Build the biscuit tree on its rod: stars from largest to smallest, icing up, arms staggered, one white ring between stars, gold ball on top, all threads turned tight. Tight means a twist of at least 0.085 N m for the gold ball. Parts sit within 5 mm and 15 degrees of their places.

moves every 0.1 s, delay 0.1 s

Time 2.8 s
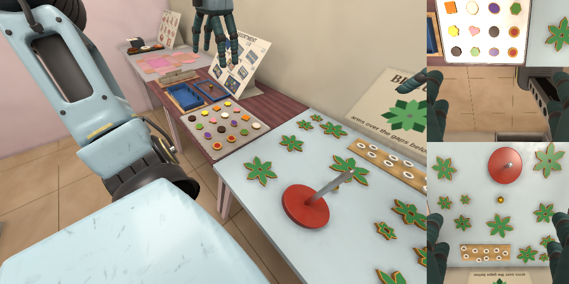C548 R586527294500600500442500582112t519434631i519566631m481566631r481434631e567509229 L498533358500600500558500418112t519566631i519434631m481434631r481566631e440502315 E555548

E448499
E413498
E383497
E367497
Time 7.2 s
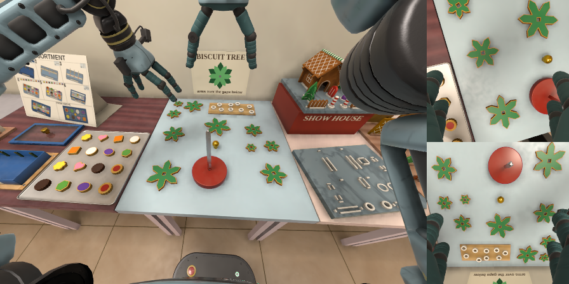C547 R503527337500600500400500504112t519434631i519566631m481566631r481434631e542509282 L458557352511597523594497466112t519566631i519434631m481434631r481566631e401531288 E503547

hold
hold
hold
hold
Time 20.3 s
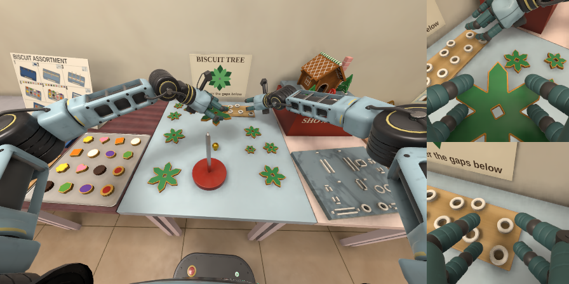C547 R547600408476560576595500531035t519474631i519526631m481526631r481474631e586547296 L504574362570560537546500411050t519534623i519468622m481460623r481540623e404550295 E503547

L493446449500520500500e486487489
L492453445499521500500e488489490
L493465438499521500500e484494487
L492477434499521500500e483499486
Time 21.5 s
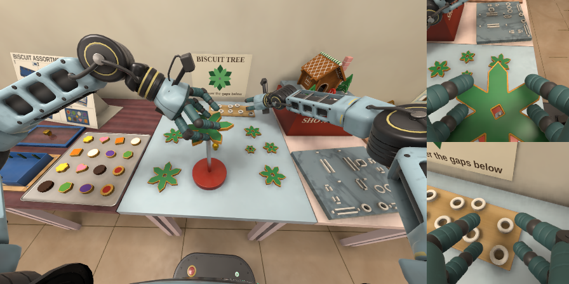C547 R547600408476560576595500531035t519474631i519526631m481526631r481474631e586546296 L499556318580560500499500400050t519534623i519468622m481460623r481540623e391548284 E503547

hold
hold
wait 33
R500507498 L501502498500500502500
R500514498 L502505498500500504500
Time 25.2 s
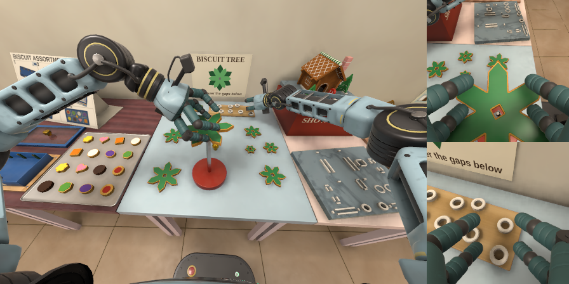C547 R547600408476560576595500531035t519474631i519526631m481526631r481474631e586547296 L499556317580561499499500400050t519534623i519468622m481460623r481540623e391548284 E503547

R501521498 L502509499500500505500
R501522499 L502512499500500504500
R501519498 L501514499
R500512498t500505500i500495500m500495500r500505500 L500516498
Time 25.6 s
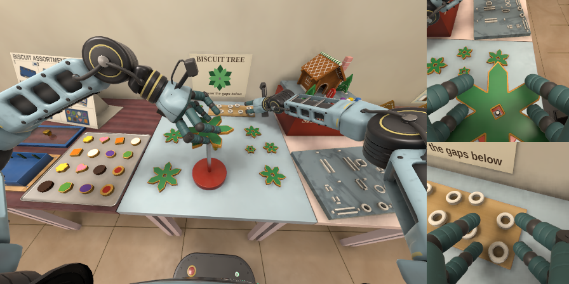C547 R547607408476560576595500531035t519474631i519526631m481526631r481474631e585550296 L499560317577564499499500400050t519534623i519468622m481460623r481540623e392548285 E503547

R500507498 L499516498
R500504498t500505500i500495500m500495500r500505500 L500517498
Rt500505500i500495500m500495500r500505500 L500521499
Rt500503499i500496499m500496499r500505499 L500528499
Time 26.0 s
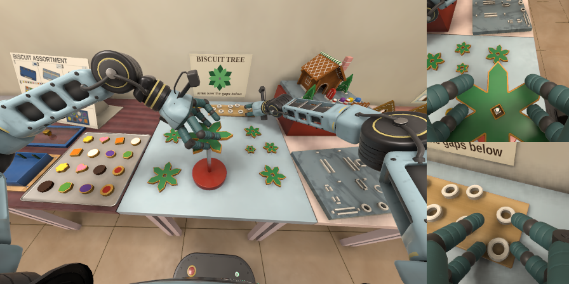C547 R547608408476560576595500531024t519480631i519520631m481520631r481479631e585551297 L499565317577564499499500400050t519534623i519468622m481459623r481540623e391551284 E503547

R500500499t500506498i500491497m500490497r500511497 L500540499
R501498499t500509496i500486495m500485494r500517494 L500550499
R501490498t500509497i500487495m500484494r500518494 L500558499m500510498
R499481496500500500500 L500562499e496519495
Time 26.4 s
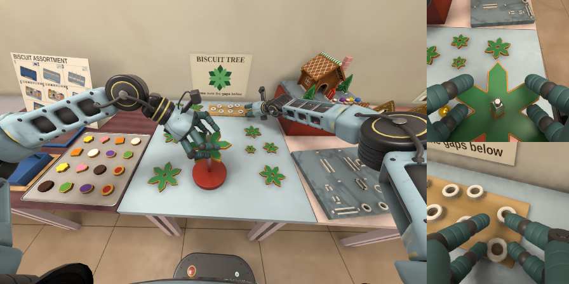C547 R547608408476560576595500531002t519489628i519508627m481517630r481482631e585551297 L499579317577564499499499400050t519534623i519468622m481460623r481540623e390556283 E503547

R493468487500497500500t500493503i500510504m500500501r500501500e510478493 L500563498
R486459475500494500500e517469488 L500561498m500509499
R478456462500490500500e523464482 L500552498
R473458452500487500500r500502500e527467478 L500540498
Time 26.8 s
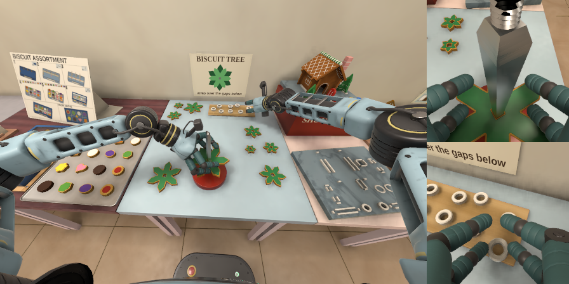C547 R545599404473560576594500534015t519484630i519515630m481519632r481481631e589542293 L499596317577564499499499400050t519534623i519468622m481460622r481540623e390562282 E503547

R469461446499485500500m500497500e527472476 L500526498
R467463443499483500500e526476475 L500515499t500500499
R466464442499483500500e524481476 L499507499
R465464441500483500500m500496498r500503499e522485477 Lm500509499
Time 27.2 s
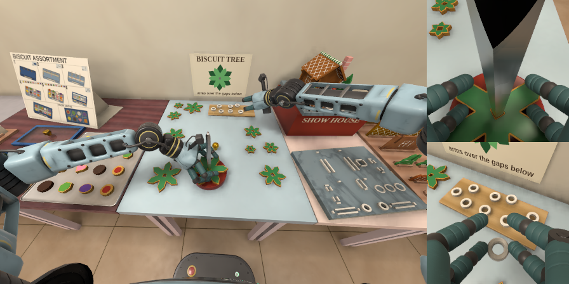C547 R534585386461560570587500549019t519482631i519517631m481519632r481481632e598533286 L499605317577564499499500400050t519534622i519468622m481460623r481540623e390564281 E503547

R465464441500483500500r500504499e520488478 L496499499t500504503i500496503m500505502r500496502
R465464441500483500500e517489479 L493496499t500510507i500488507m500497506r500504506
R465464442499483500500m500496499e515491481 Lt500513508i500483509m500491508r500509508
R464464442499483500500r500505499e512492483 L495495499t500511505m500491506r500510506
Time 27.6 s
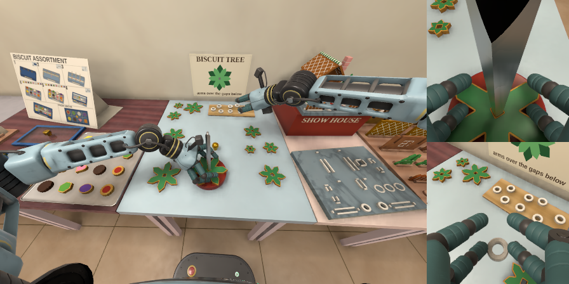C547 R524574368449560562577499564019t519482631i519517631m481519631r481481632e603528279 L498604317577564499499500400070t519544629i519458628m481456628r481543628e389564281 E503547

R465464442499483500500e510493485 L497490499m500492504r500508504
R466465442499483501500m500495499r500505499e508493487 L495483499m500497501r500503501
R466464442500483501500 L479478500
R466465442500483500500r500506498 L459476500m500501500r500499500
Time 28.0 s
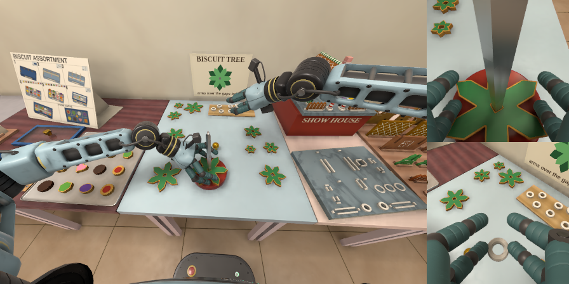C547 R515565353441560554567500574019t519482631i519517631m481519631r481481632e607526274 L497601317577564499499500400083t519550631i519451631m481449631r481551631e387562279 E503547

R465468441500482500500m500494498 L442479500500498500500
R464473439500482500500 L432481500500495500500t500496500i500503500m500504500r500496500
R464482438499482500500e499494497 L429485500500490499500i500505500m500506500r500495500
R467491439499483500500r500506498e497494498 L429490500500485498500i500503500m500503500r500497500
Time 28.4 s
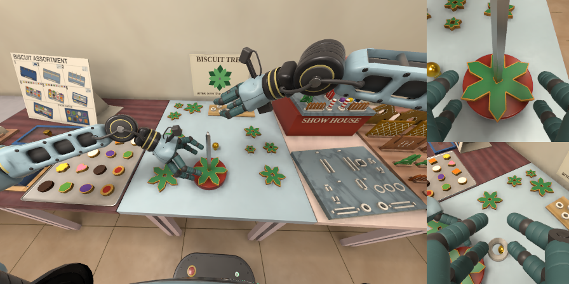C547 R503555333431560541551499586019t519482631i519517631m481518631r481482631e607524272 L477594318577564503504500400079t519547631i519453631m481453631r481547631e378559264 E503547

R473498449499486500500m500494498 L435498498500480498500t500495500i500506500m500506500r500494500
R480503461500489500500 L445505497500477498500t500499500i500500499m500499500r500499500
R488503476r500507498 L462515495500475498500t500501500i500499500m500499500r500501500
Rm500493498 L479523494501476498500
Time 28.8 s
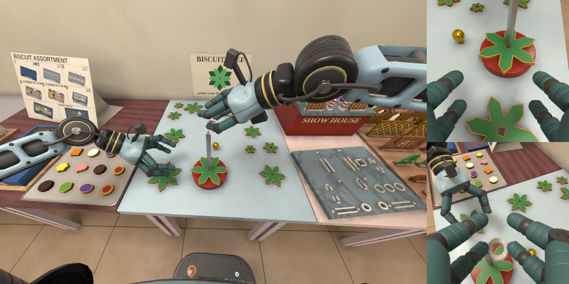C547 R496554320427560532540499592019t519482631i519517631m481518631r481482631e607522272 L460594318576562518523500403073t519545631i519455631m481455631r481544631e373554244 E503547

R498501494499498501500 L494525493501480499500
L504522493501485499500
L506515494
hold
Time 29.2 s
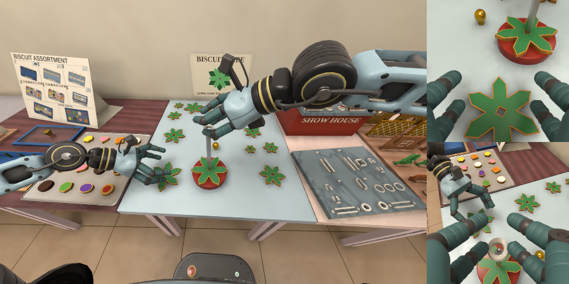C547 R495555318426560530538500593019t519482631i519517631m481518631r481482631e607523272 L457602317572561534543500410077t519546631i519454631m481454631r481546631e373552238 E503547

L502503498500498500500
Rm500492498r500508497
hold
L501499499
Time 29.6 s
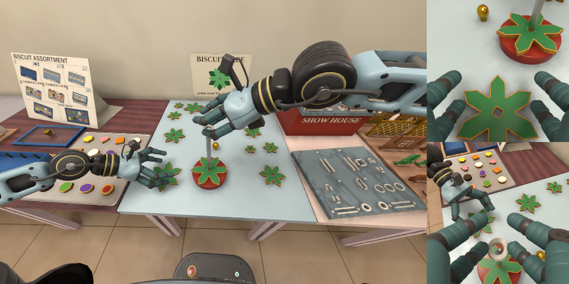C547 R495555318426560530538500593019t519482631i519517631m481518631r481482631e607523272 L458603316571560536545500411077t519546631i519454631m481454631r481546631e373552238 E503547

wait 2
Rm500491497
R501499500 L501499499
R502500500
hold
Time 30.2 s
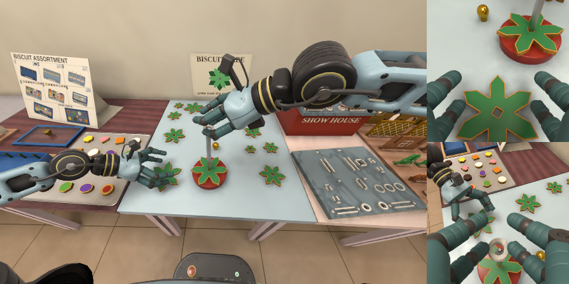C547 R495555318426560530538500593019t519482631i519517631m481518631r481482631e607523272 L458603316571561536545500411077t519546631i519454631m481454631r481546631e373552238 E503547

Rm500491497
Rr500508498
hold
hold
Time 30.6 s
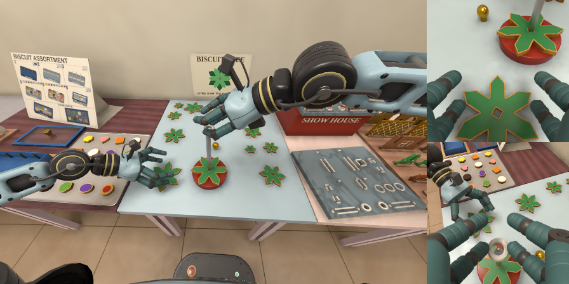C547 R495555318426560530538500593019t519482631i519517631m481518631r481482631e607523272 L458603316571561536545500411077t519546631i519454631m481454631r481546631e373552238 E503547

Rm500491497
L501500500
R499502499501500500500 L501505500
R498505500 L501512499
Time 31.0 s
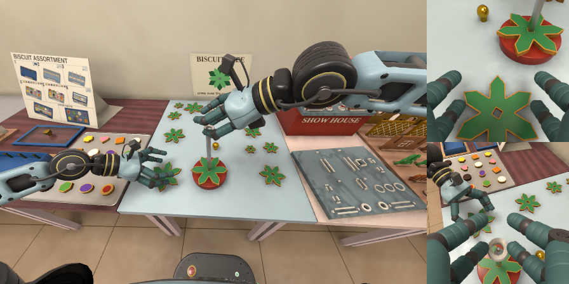C547 R495555318426560530538500593019t519482631i519517631m481518631r481482631e607523272 L458604316571561536545500411077t519546631i519454631m481454631r481546631e373552238 E503547

R498509500m500490496 L501517499
R498512500r500509497 L500520499501500499500
R500514499m500490497 L501518500
R500516499m500491497 L501514500t500497499i500503499m500503499r500497499
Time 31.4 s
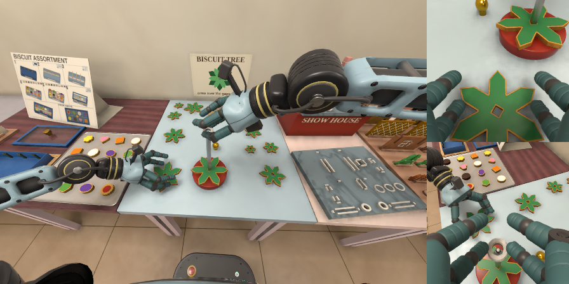C547 R494559318426560530538500593019t519482631i519517631m481517631r481482631e606523273 L458609316572560536545500411077t519546631i519454631m481454631r481546631e373553239 E503547

R501521499 L503510500t500489489i500513485m500514484r500487485
R501530499e498502504 L504508501t500486484i500514484m500514484r500486484
R501541499 L505507501t500494496i500505500m500505500r500493500
R500550499r500510497 L505505502t500501507i500501509m500505508r500494509
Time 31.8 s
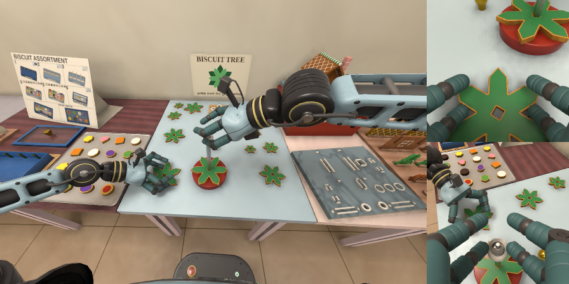C547 R494569319426560531538500593019t519482631i519517631m481517631r481482631e606524274 L459612317572560536545500411054t519535621i519465623m481460623r481541623e373554242 E503547

R501557499 L504505501t500503509i500499510r500494510
R501560500 Lt500498496i500505496m500510496r500491497
R501563501 L504508502
R501561501m500493498 L503506502t500497494
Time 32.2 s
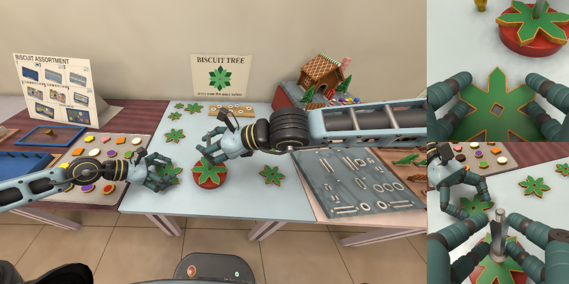C547 R494587319426560531538500593019t519482631i519517631m481514630r481483631e604529280 L460612318572560536545500411049t519533621i519469624m481459623r481541624e373555243 E503547

R501554500m500495499 L501498501t500499498
R500542500 L501489500i500499499
R501529500m500496500 L502472500501502500500t500500499m500509498
R501517500t500496500i500504500m500501500r500505497 L504454499501505500500
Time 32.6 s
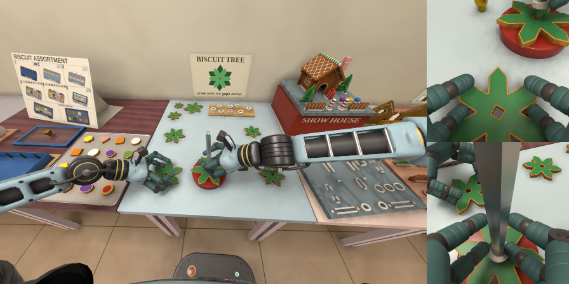C547 R494600318426560530537500593019t519482631i519518631m481514630r481483631e605539283 L460607317572560536545500410048t519533619i519468622m481461622r481540623e373554242 E503547

R502510500t500492500i500508500m500508500r500499497 L507440499500510500500
Rm500510500r500497498 L511434499500515500500
Rm500511501r500496499 L513433500500520500500
Rm500509501r500495500 L515434499500523500500
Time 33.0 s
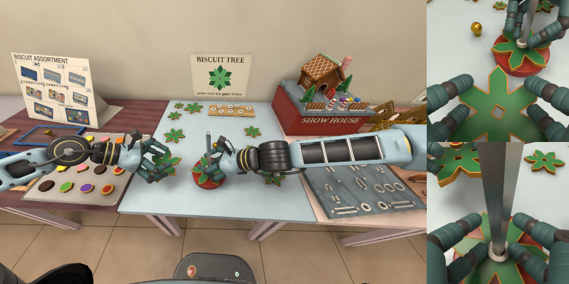C547 R494602319426560530538500593034t519475631i519525631m481523630r481480629e605542284 L463590317575560526533500406049t519533619i519468622m481461622r481540623e373553244 E503547

R501493500m500504501r500495501e498491499 L516434499500525499500
R503484498m500501500e499482495 L517434498501525499500
R518478491r500497501 L518436498501525499500
R537477485m500499500r500498501e528479461 L520440498501525499500e519494554
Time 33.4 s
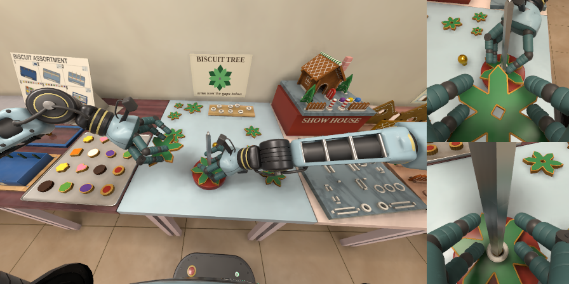C547 R496599318426560530538500593035t519474631i519525631m481526631r481476630e605538282 L467570317580560506508500400049t519533619i519468622m481461622r481540623e376554256 E503547

R552476488500501500500e540492447 L525448498500525500500
R557476498e543513444 L533458498500525500500
R549479519500500500500e531521461 L541471499500525500500
R537483541e513518486 L548484500500525500500
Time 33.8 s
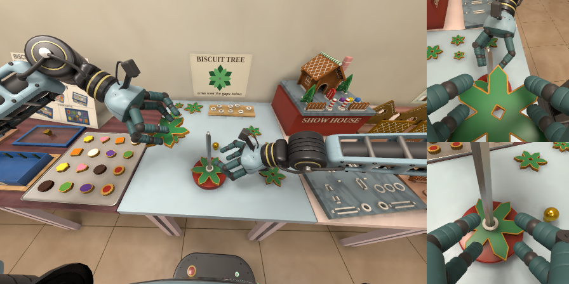C547 R513591319427560532539499592035t519474631i519525631m481526631r481474631e617538267 L478555317578560482477500403049t519533619i519468622m481461622r481540623e383552275 E503547

R526486558 L554494500500525500500
R520487568 L556502499500524500500
R517487570 L550505498500520499500
R516487569 L539505497501515499500
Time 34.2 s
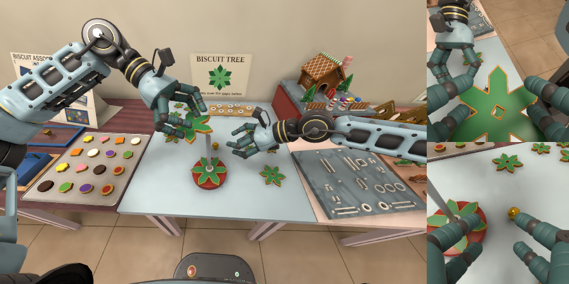C547 R519587340426561530538500593035t519474631i519525631m481526631r481474631e616542270 L494555316571560463454499411049t519533619i519468622m481461622r481540623e398551291 E503547

R513489559 L525503497
R510491545
R506494528
hold
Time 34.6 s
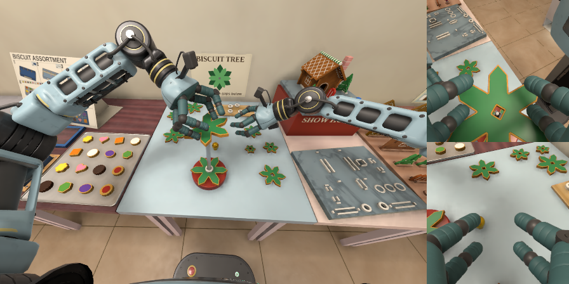C547 R522584354426560530538500593035t519474631i519525631m481526631r481474631e611545277 L498556316569560460449500414049t519533619i519468622m481461622r481540623e404551295 E503547

R501498505 L500499499500500500500
hold
R500500500
R500500500500500500500
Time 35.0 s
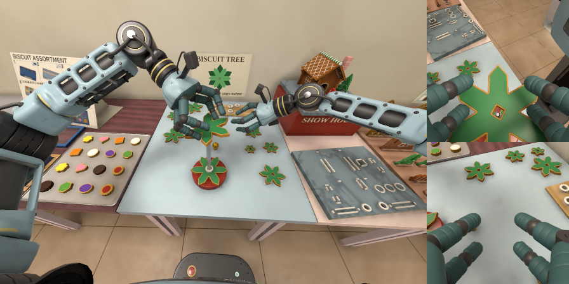C547 R523584355426560531538499592035t519474631i519525631m481526631r481474631e611545278 L499556316569560459449500414049t519533619i519468622m481461622r481540623e404551295 E503547

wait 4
L499500499
hold
hold
L499500499
hold
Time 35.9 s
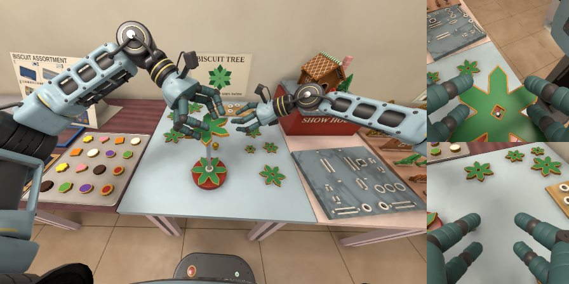C547 R523584355426560531538500592035t519474631i519525631m481526631r481474631e611545278 L498556316569560460449500414049t519533619i519468622m481461622r481540623e404551295 E503547

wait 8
L500502498501501502500
L501505498502501503500
L501508498502501504500
L501511498502501504500
L501513498
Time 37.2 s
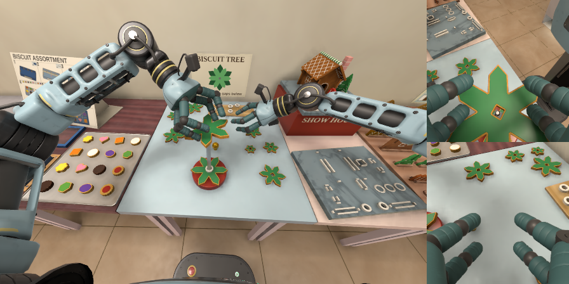C547 R523584355426560531538500592035t519474631i519525631m481526631r481474631e611545278 L498558316566563460448500414049t519533619i519468622m481461622r481540623e404551295 E503547

L500515499e500502500
Re499497501 L500515499e499503498
L500516499
L500518499
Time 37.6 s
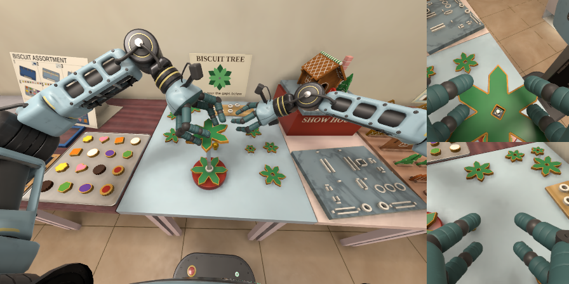C547 R523584355426560531538500592035t519474631i519525631m481526631r481474631e610544278 L499563316565564460448500415049t519533619i519468622m481461622r481540623e404552295 E503547

L500522499
L499532499
L499544499
L499553499
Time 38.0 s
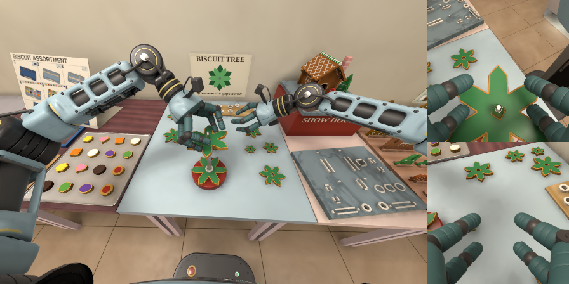C547 R523584355426560531538500592035t519474631i519525631m481526631r481474631e610544278 L499572316565564460448500415049t519533619i519468622m481461622r481540623e403556294 E503547

L499557499e495521495
L500559498
L500557498
L499548498
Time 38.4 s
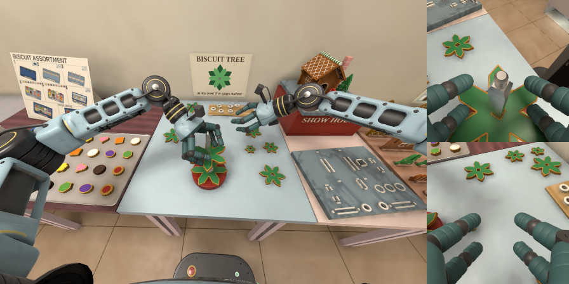C547 R523584355426560531538500592035t519474631i519525631m481526631r481474631e610544278 L499590316565564460448500415049t519533619i519468622m481461622r481540623e401563293 E503547

L499537499
L499524499
L500514499
L500507499
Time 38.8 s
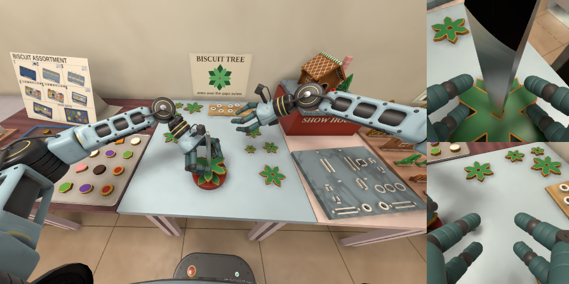C547 R523584355426560531538500592035t519474631i519525631m481526631r481474631e610544278 L499600316565564460448500415049t519533619i519468622m481461622r481540623e401567292 E503547

L499503500
L497499501t500504504i500497503m500504502r500495502
L495496502t500507508i500489507m500497507r500503506
L495495502t500514511i500485509m500491509r500508508
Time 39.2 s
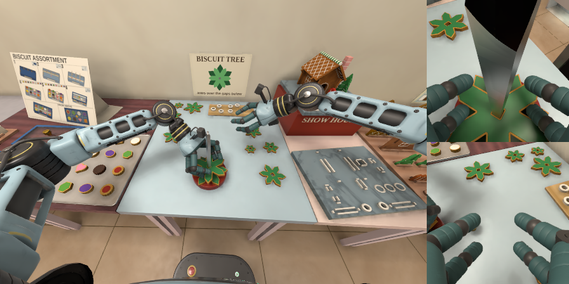C547 R523584355426560531538500592035t519474631i519525631m481526631r481474631e610544278 L498601316565564460448500415053t519535622i519466623m481461623r481540624e401567292 E503547

Li500487506m500491507r500508506
L497498500t500507504i500493503m500492505r500507504
Lm500497501r500503501
Lm500501500
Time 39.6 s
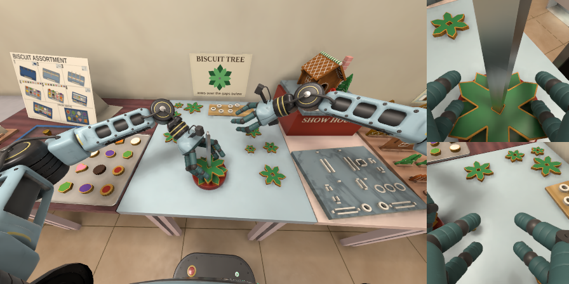C547 R523584355426560531538500592035t519474631i519525631m481526631r481474631e610544278 L497600317565564460448500415081t519548631i519452631m481451632r481549632e401567291 E503547

Lm500501499r500499499
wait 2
L500491499
L496483501
L482478510
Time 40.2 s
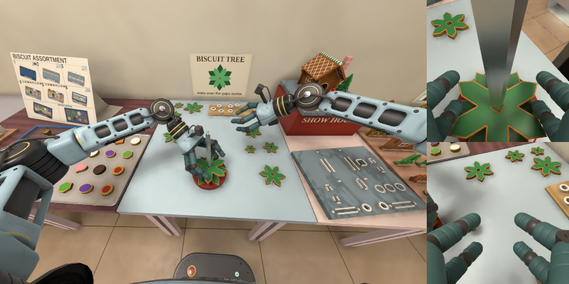C547 R523584355426560531538500592035t519474631i519525631m481526631r481474631e610544278 L497598317565564460448500415081t519548631i519452631m481451631r481548631e401566292 E503547

L465476520e491489495
L452473527501499500500e487486492
L447466527501498500500e486484491
L451455519502496502500e485479490
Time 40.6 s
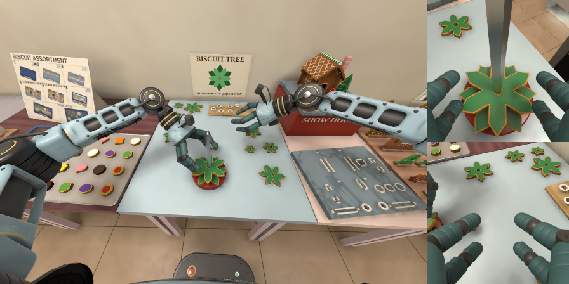C547 R523585355426560531538500592035t519474631i519525631m481526631r481474631e610544278 L487591323566565461448500414081t519548631i519452631m481451631r481548631e397562289 E503547

L458444509502495503500e485476489
L465436500502494504500e486474489
R500499498 L469432496502493505500e488472488
L471432494502492505500
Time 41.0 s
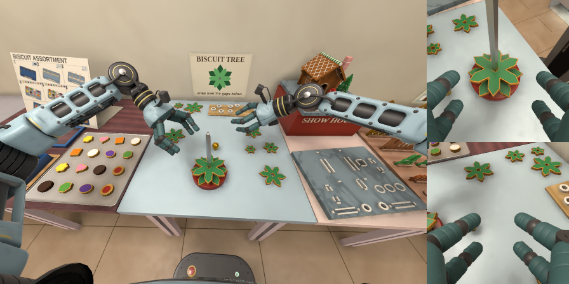C547 R523585355426560531538500592035t519474631i519525631m481526631r481474631e611544278 L474575326566567466453501412081t519548631i519452631m481451631r481548631e392555285 E503547

L473434493502492505500
L478445494502494504500
L484459495501496503500
L491475496
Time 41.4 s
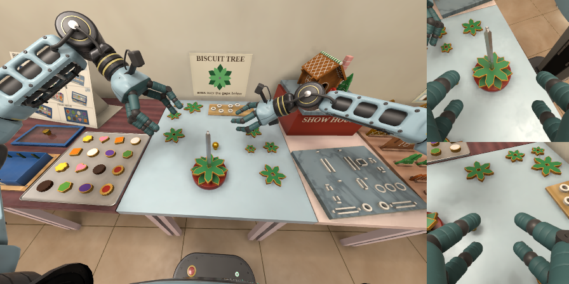C547 R523584355426560531538500592035t519474631i519525631m481526631r481474631e611544278 L466555325565571473461501408081t519548631i519452631m481451631r481548631e390547283 E503547

hold
L498495498
hold
hold
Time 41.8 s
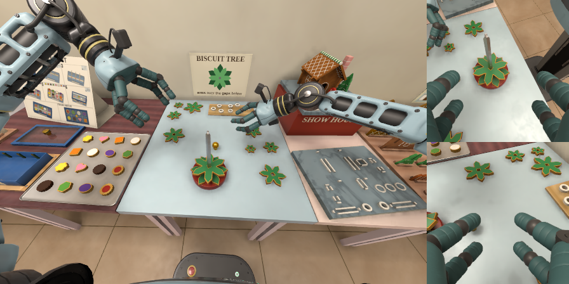C547 R523584355426560531538500592035t519474631i519525631m481526631r481474631e611544278 L464550324564572473462500408081t519548631i519452631m481451631r481548631e390546283 E503547

hold
B501500500
B508503500
B520509500
B532514500
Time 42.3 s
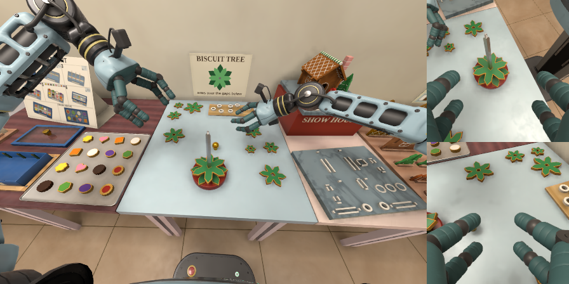C547 R522583355426560531538499592035t519474631i519525631m481526631r481474631e609544281 L464550325564572474462500408081t519548631i519452631m481451631r481548631e389546286 E503547

B539517500
B539517500
B531514500
B518508500
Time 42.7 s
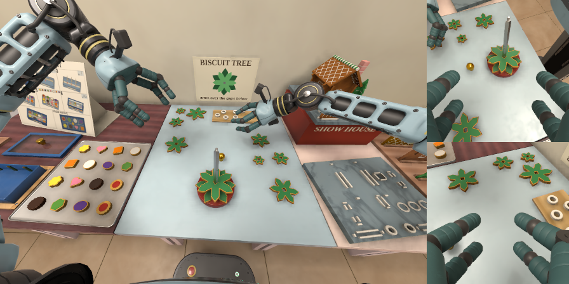C548 R523584354426560530538500592035t519474631i519525631m481526631r481474631e611544276 L464551324564572473462499408081t519548631i519452631m481451631r481548631e391546281 E503547

hold
hold
hold
hold
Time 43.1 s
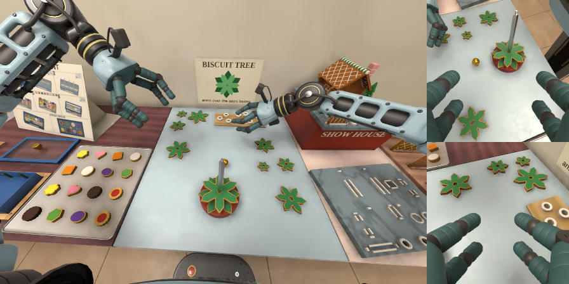C547 R523583355426560531538499592035t519474631i519525631m481526631r481474631e610544278 L464550324564572474461500408081t519548631i519452631m481451631r481548631e390546283 E503547

hold
hold
hold
hold
